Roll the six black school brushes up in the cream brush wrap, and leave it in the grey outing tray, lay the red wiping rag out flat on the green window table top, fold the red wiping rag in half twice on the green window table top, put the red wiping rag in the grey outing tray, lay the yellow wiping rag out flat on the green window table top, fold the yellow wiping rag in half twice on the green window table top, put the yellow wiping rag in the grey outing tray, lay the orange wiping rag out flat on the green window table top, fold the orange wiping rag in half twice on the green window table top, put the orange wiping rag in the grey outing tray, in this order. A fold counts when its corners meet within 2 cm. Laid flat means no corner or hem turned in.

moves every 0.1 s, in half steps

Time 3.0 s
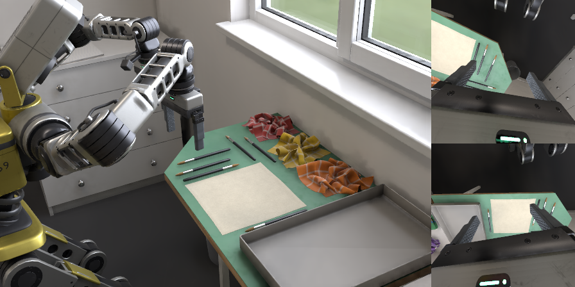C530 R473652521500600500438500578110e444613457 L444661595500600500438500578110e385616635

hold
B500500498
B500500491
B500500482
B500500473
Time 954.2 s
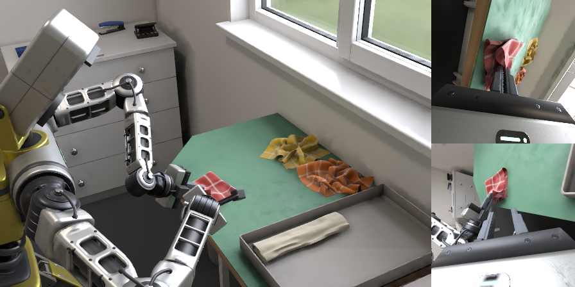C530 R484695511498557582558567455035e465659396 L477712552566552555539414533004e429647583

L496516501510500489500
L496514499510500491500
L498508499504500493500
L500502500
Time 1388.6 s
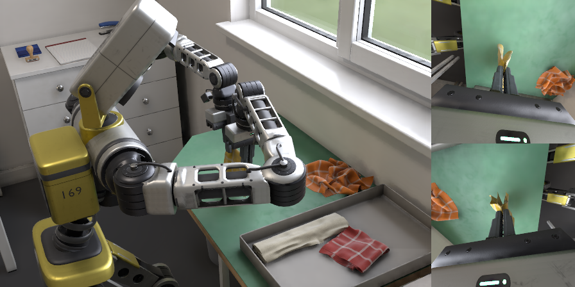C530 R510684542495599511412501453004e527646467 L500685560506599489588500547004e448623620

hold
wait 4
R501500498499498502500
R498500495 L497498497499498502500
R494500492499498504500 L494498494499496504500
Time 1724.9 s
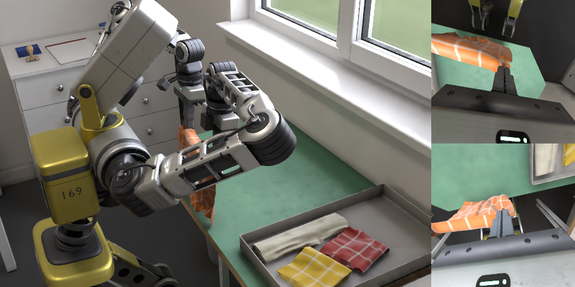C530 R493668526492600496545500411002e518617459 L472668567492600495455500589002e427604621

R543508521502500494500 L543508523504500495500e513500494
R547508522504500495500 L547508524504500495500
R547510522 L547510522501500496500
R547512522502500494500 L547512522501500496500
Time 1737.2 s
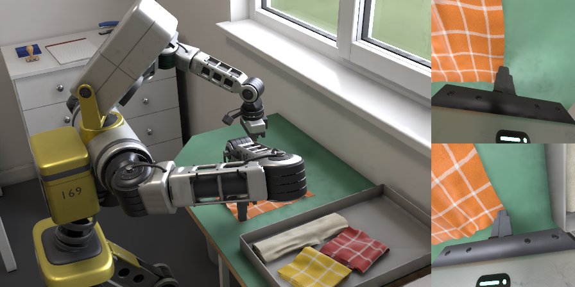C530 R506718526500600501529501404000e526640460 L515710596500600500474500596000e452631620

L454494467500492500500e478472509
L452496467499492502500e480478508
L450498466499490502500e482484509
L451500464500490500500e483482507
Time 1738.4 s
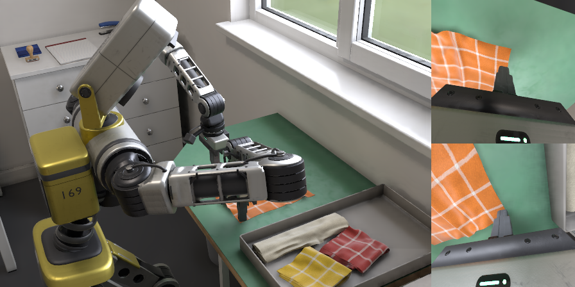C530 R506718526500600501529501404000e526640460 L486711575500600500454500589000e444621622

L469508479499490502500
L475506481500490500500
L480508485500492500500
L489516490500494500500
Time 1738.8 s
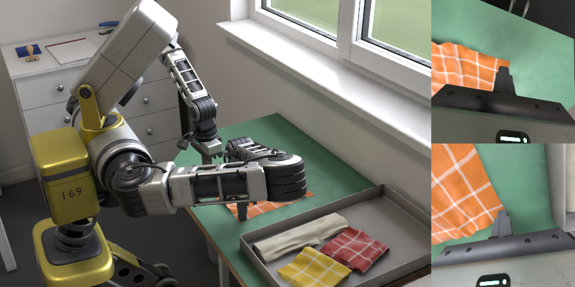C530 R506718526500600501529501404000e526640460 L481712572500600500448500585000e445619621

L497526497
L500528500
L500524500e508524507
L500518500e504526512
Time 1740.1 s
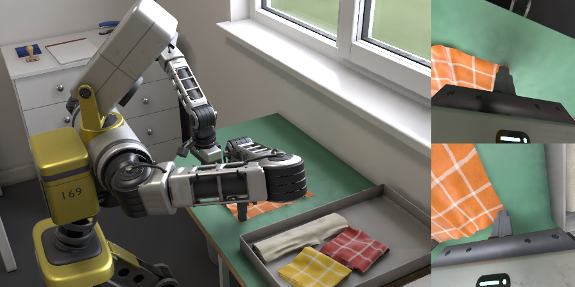C530 R506718526500600501529501404000e526640460 L481718572500600500447500585000e446625623

L495506509
L495506509499500502500
L495506509
L496506507
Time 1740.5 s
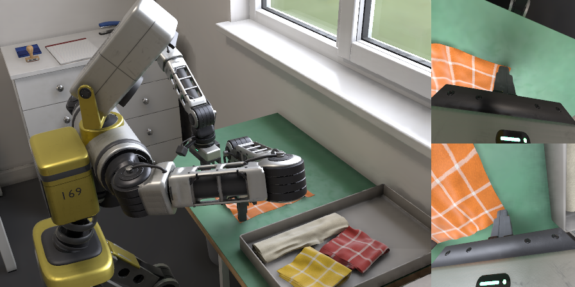C530 R506718526500600501529501404000e526640460 L480718573500600500447500585000e445625624

L496506507
L496506507
L496506507
hold
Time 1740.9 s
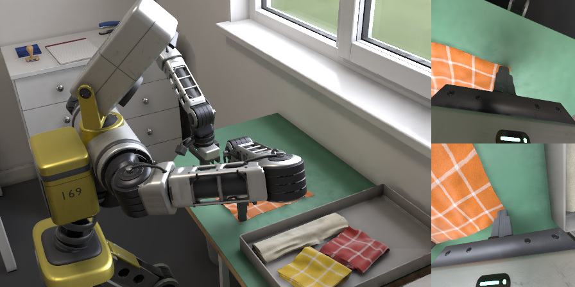C530 R506718526500600501529501404000e526640460 L480718574500600500447500585000e444625625

hold
hold
R499500496 L499498504
R499490496 L497490503
R501476498 L500476500
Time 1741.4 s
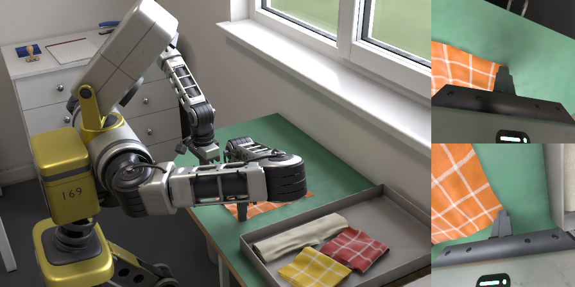C530 R506717525500600500529500404000e526640460 L479717575500600500447500585000e443625625

R502466501500500500512 L500466500500500500512
R507462504 L498462499500500500500
R513466506500500500503 L496466499500500500503
R516476510 L499476496
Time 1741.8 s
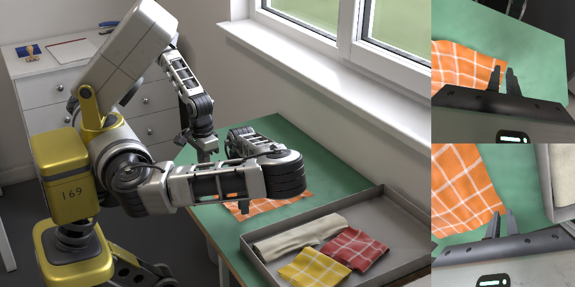C530 R507710526500600500529500404014e525637458 L479710575500600500447500585014e440621626

R518490510500498500500e499490510 L502486494500502500500
R519496513498496499500 L504492493
R521496513500496500504 L505494491500502500504
R525496515500496500500 L506494489
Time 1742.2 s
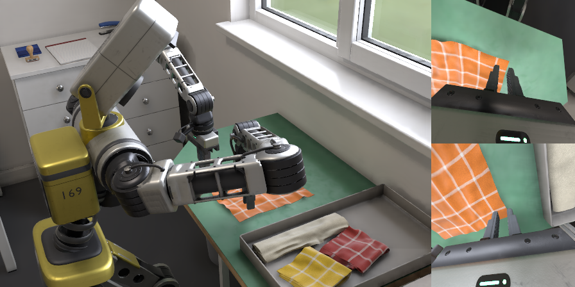C530 R511708529500600500531500405018e525635460 L480707573500600500448500586018e440620625

R526496517500496500500 L506494487
R526496522500496500500 L507494486
R528496522500496500503 L508496484500500500503
R531498526501496498500 L510498482e517492482
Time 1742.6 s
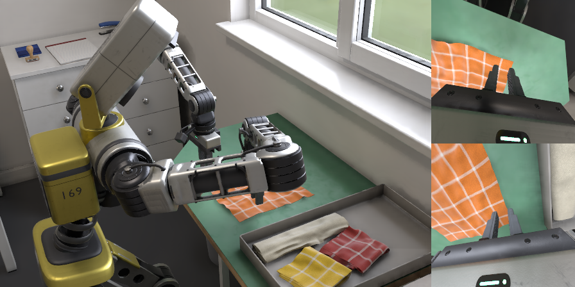C530 R517707533500600500534500406021e525636463 L481706570500600500448500586021e443619623

R531498527501496498500 L511498480500502500500
R532496530500496500500 L511498480
R530496529500496500500 L510500482
R519498519 L508502490
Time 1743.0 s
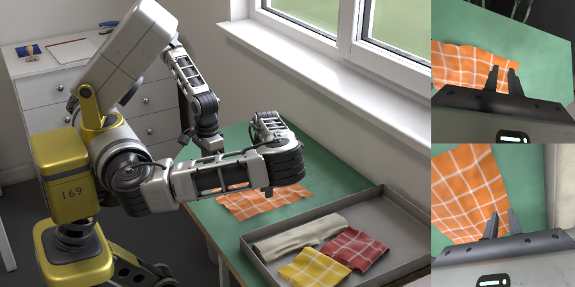C530 R524706539500600500536500407021e526636469 L483706566500600500449500586021e446619619

R506500506500500500503 L503500497500500500503
L500500500
L500500500
hold
hold
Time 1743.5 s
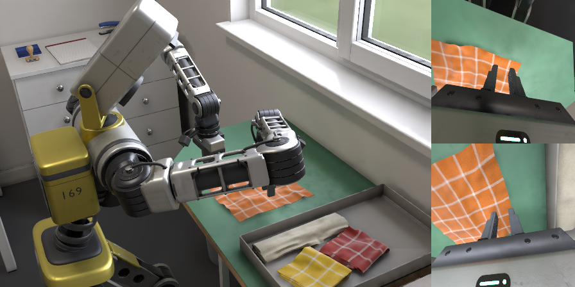C530 R524706540500600500536500407024e526636470 L484706566500600500449500586024e447619619

R502500501500512500500 L503500503500512500500
R502502501500522500500 L506500508500526500500
R502502501500528500500 L507500511500532500500
R503502499501528498503 L509502511500532500503
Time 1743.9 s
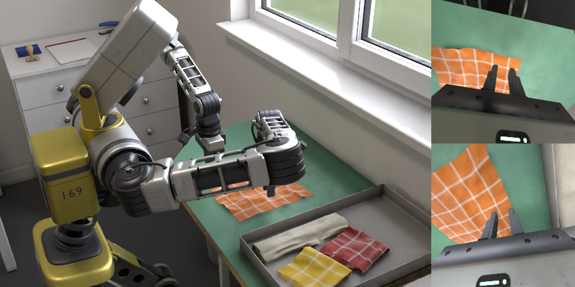C530 R525707540500600500524500403024e526636470 L485706567500600500463500593024e446620620

R504502499500528500500 L511502512500530500500
R504502499500528500500 L510502514500530500500
R504504501500528500500 L512502515500530500500
R504504501500528500500 L514502515500530500500e496504505
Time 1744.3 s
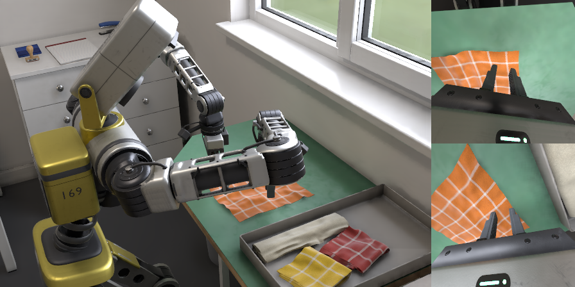C530 R526707540500600500503500400027e526636470 L487706570500600500484500599027e446622622

R504504501500528500500e499494504 L513502517500532500500
R504504501500526500503 L515502518500532500503
R503502503500526500500 L515504518500530500500
R504504501500528500500 L518504517500530500504
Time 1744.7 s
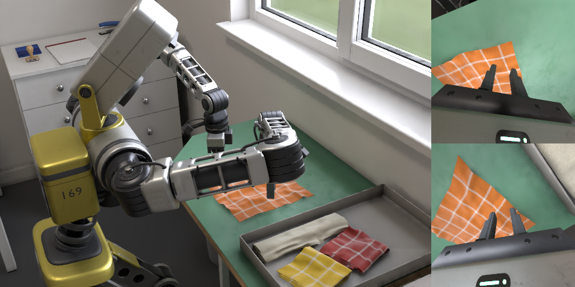C530 R526708540500600500483500401030e525636470 L490707574500600500508500600030e445624623

R504504501500528500500 L518504517500530500500
R503506503500528500503 L518504517500530500500
R503506503500528500500 L518506517500530500500
R503506503500528500500 L519506517501530498500
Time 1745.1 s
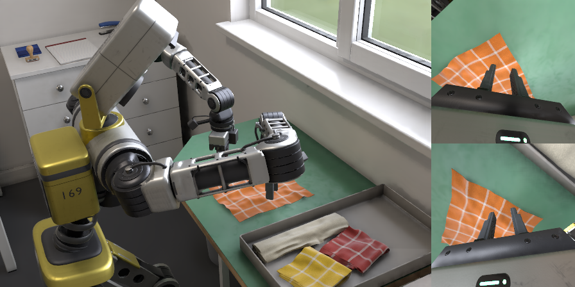C530 R527709541500600500463500407033e525636471 L494708577500600500530500596032e446627624

R501504503500526500500 L519506517501532498500
R501504503500526500500 L519504517500532500503
R501504503500528500500 L518506515500530500500e505504498
R501504503500528500503 L517506512500530500500
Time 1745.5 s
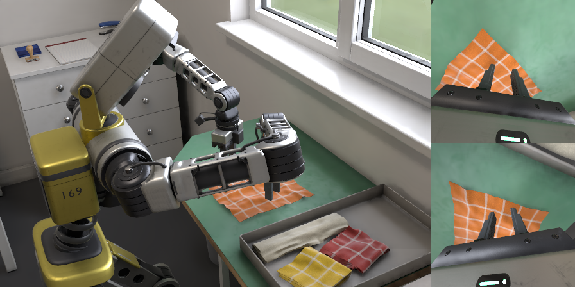C530 R527710542500600500445500417033e526636472 L498709581500600500551500586035e446629625

R501504504500528500500 L517506512500530500500
R502504505500528500500 L518506510500530500503
R501504503500528500500 L518506510500530500500
R501504503500528500503 L514506509500532500500
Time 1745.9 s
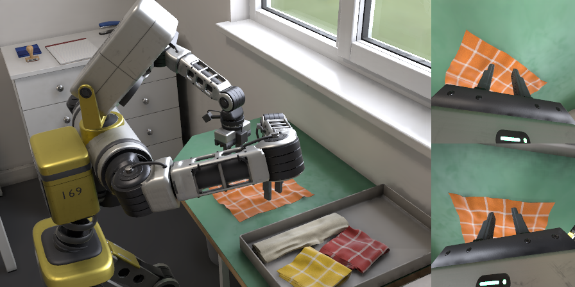C530 R528711542500600500429500430036e525636473 L502710583500600500569501573038e447631624

R499504502500526500500 L512506508501532498500
R499504502500526500500 L513504506501530498500
R500502500500528500500 L511504506500530500500
R502502501500526500500 L509504505500528500503
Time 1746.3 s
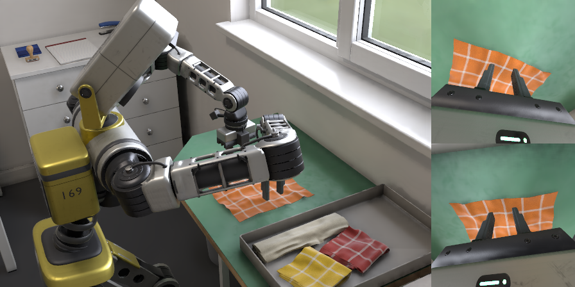C530 R528711543500600500416500446039e525636474 L504711585500600500584500555038e448634625

R501502503500516500500 L505502504500518500500e503498497
L502500501
R500500500
hold
hold
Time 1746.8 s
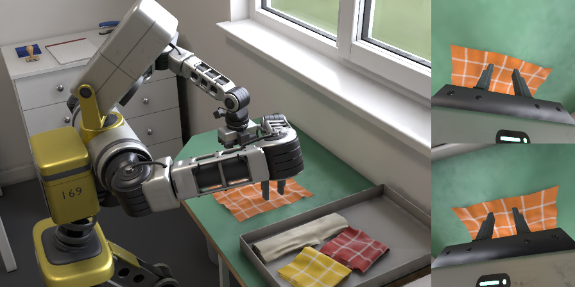C530 R528712543500600500412500452039e525636474 L505712585500600500588500548041e449633624

hold
R498512499 L500514500
R498524499 L502526501
R498530499 L502528501
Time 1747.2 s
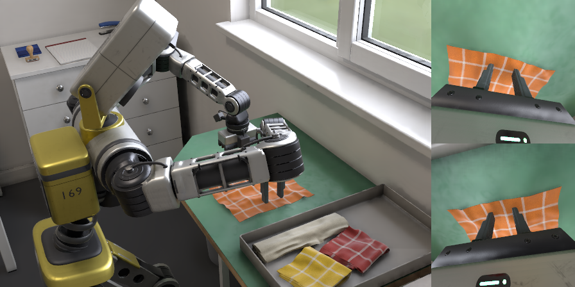C530 R528715543500600500412500452039e526638474 L505715585500600500588500548041e449635624

R500524500e500504506 L500524500
R500520500 L500520500
R499516502 L500516500
R500510500 L500510500
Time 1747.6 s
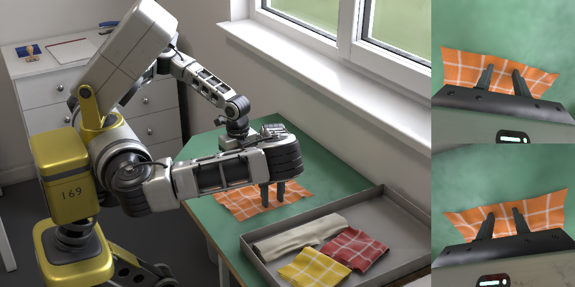C530 R528718543500600500412500452039e526639475 L505718585500600500588500548041e450637624

L500508500500500500497
hold
R500508500500500500496 L500508500500500500493
hold
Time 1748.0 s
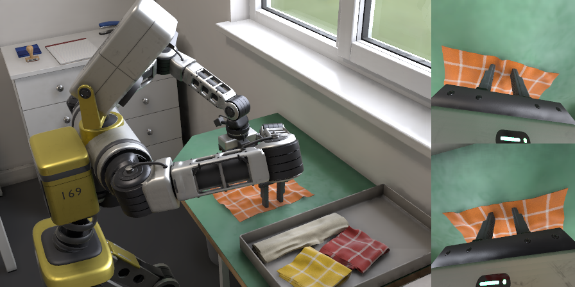C530 R528718543500600500412500452035e526639475 L505718585500600500588500548034e450637624

hold
hold
R500508500500500500495 L499508502499500502496
hold
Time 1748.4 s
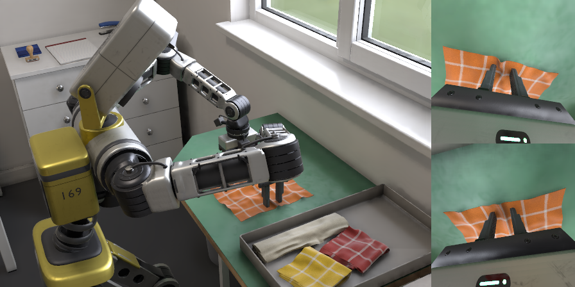C530 R528718543501600500412500452031e526639475 L505718585500600500588500548030e450637624

L499508502500500500500
hold
R500508500500500500495 L499508502500500500495
hold
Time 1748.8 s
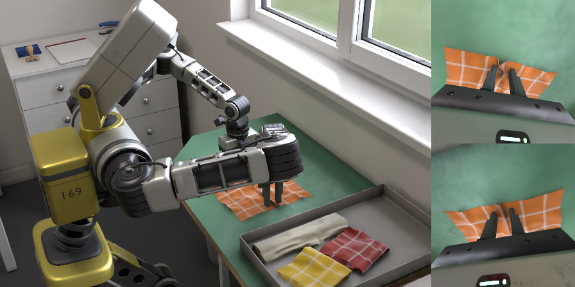C530 R528718543501600500412500452026e526639475 L505718585500600500588500548026e450637624

hold
hold
R501508498500500500495 L497508501499500502495
hold
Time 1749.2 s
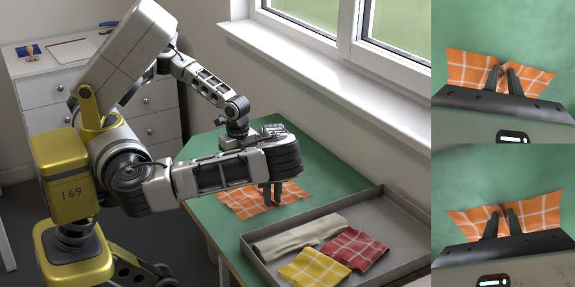C530 R528718543501600500413501452021e526639475 L505718585500600500588500548021e450637624

hold
hold
R501508498499502502495 L499508502500500500495
hold
R500508500500500500500
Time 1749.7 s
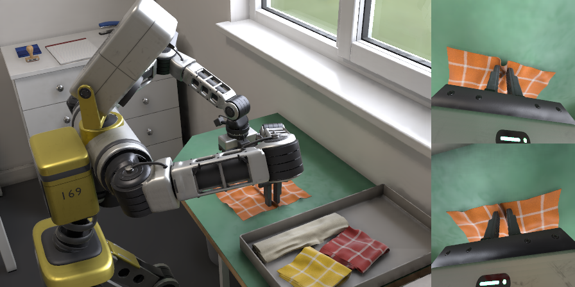C530 R528718543500600500412500452017e526639475 L505718585500600500588500548016e450637624

hold
R501508498500500500495 L499508502499500502495
hold
hold
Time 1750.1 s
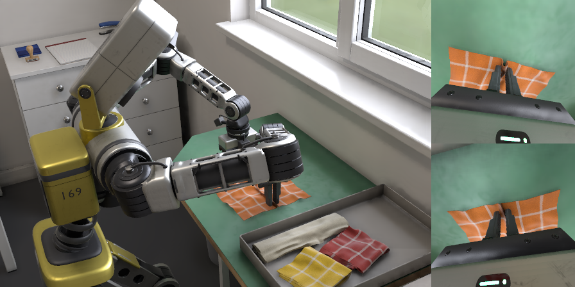C530 R527718543501600500412501452012e526639475 L505718585500600500588500548012e450637624

hold
R501508498500500500494 L497508501500500500494
R501508498500500500494 L497508501500500500494
hold
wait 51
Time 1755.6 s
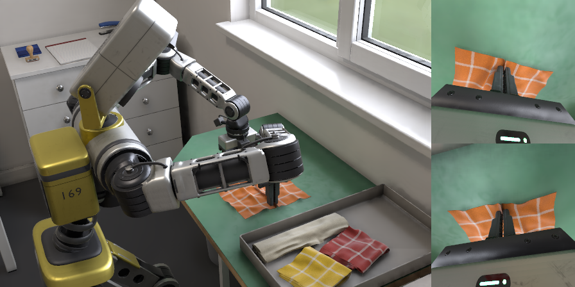C530 R527718543501600500412501452004e526639475 L505718585501600500588500548004e450637624

R500498500 L498498499
R500488500499502502500 L498488499
R500478500500502500495 L500478500
R501472498 L500472500
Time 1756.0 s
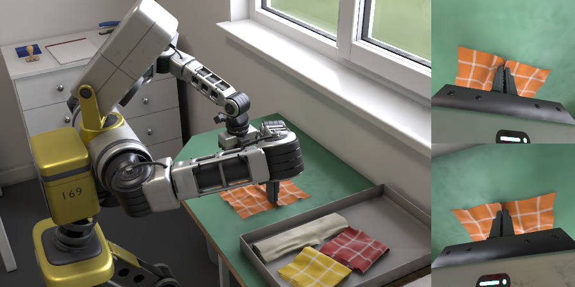C530 R528715543501600500412501453002e526638475 L505715585500600500588500548003e449636624

R500472500 L500472500e496480499
R500472500 L498472499
R500472500 L499472497
R500470500 L501470498
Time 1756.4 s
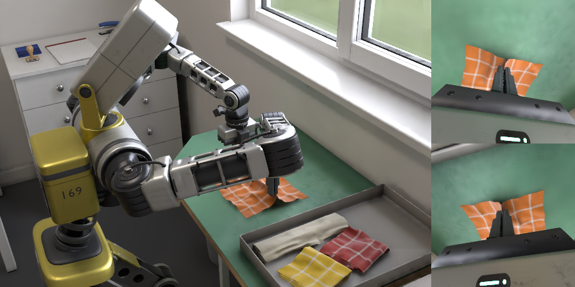C530 R528709543501600500412501453002e525634474 L505709585500600500588500548003e448633624

R500470500499498502500 L500470500
R501468498 L498468499
R503466499500498500500 L497466497500498500500
R503462499 L498462495
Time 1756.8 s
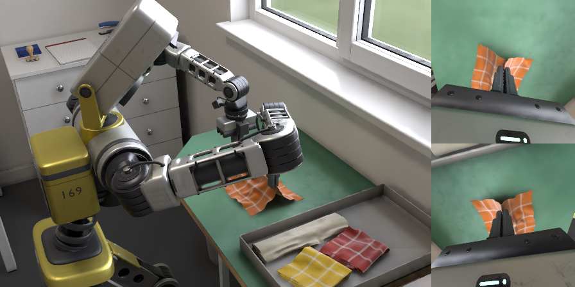C530 R528702543500600500413500452002e524631472 L504702584500600500588500548003e447630624

R501458498500496500500 L498458495500496500500
R503456497500494500500 L496456492500494500500e494472494
R504456495500492500500 L493458489500492500500
R506458496500492500500 L494458487502492501500
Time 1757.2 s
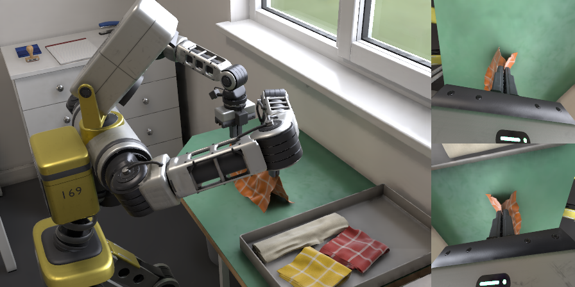C530 R528692542500600500415500448002e523628471 L503692583500600500585500552003e445625624

R506466496500490500500 L494466487499490502500
R506474496500490500500 L492474487499490502500
R508482496500488500500 L491482484500488500500
R510486495500486500500 L489486482500486500500
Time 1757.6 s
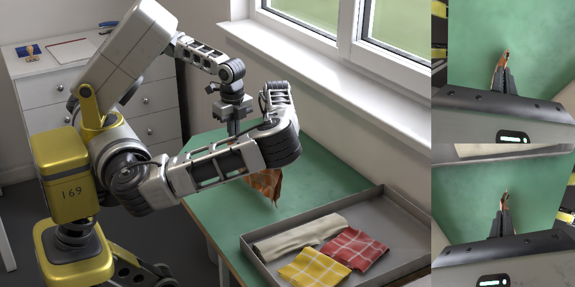C530 R530687541500600500419500441002e523626469 L502687579500600500581500559003e445621622

R510490495500484500500 L488488479500484500500
R512490496500480500500 L487490477500480500500
R512490496500476500500 L484490471500478500500
R514492496500476500500 L484492467500476500500
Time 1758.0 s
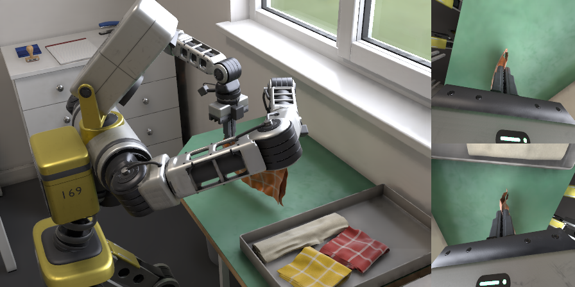C530 R532685540500600500430500429002e523626468 L499685574500600500571500571003e445619621

R513492498500474500500 L484492465500474500500e504478482
R515492499498472499500 L485492463500472500500
R515494501498470499500 L484492461500470500500
R512494502500470500500 L484494459500470500500
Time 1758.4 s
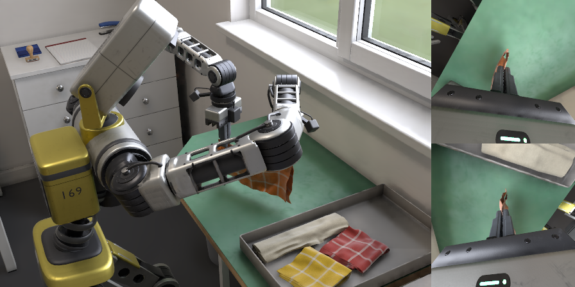C530 R535683540500600500446500416002e523626469 L495683566500600500554500584003e446615617

R513494500500470500500 L487494458499470502500
R513496500501470498500 L488496456497470501500
R512498502501470498500 L491496457498470499500
R509498503500470500500 L491498457500470500500e511478468
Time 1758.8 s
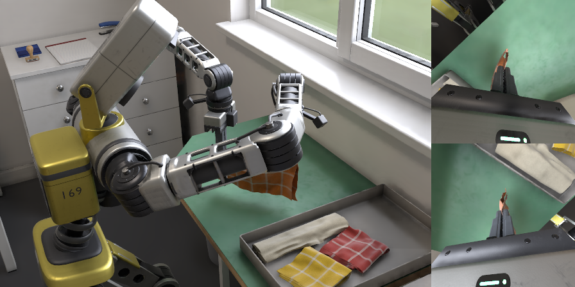C530 R538682540501600500466500406002e523627469 L493682557500600500534500594003e448611612

R508498503500470500500 L493498458500472500500
R508498503500472500500 L495498458500472500500
R508498503500474500500 L498498461500474500500
R506500502500476500500 L500500462500476500500
